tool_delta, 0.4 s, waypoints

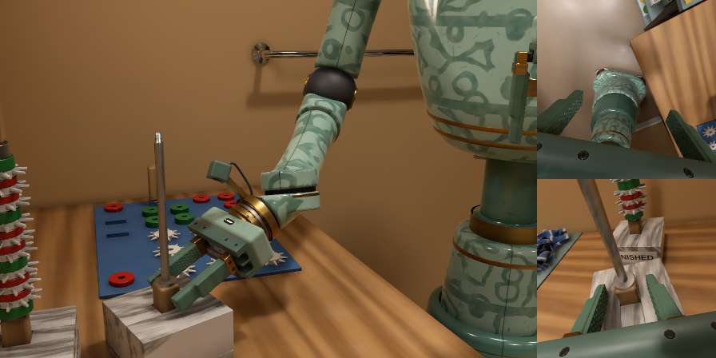R -116 310 589, -71 42 -57, -62 1 78, 50. L 326 112 557, 0 100 0, -95 0 30, 110. Base. Camera 393, 0 28 96, 100 -1 0

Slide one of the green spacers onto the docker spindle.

R493521463500499501500 L500500500500500499500 B500500500
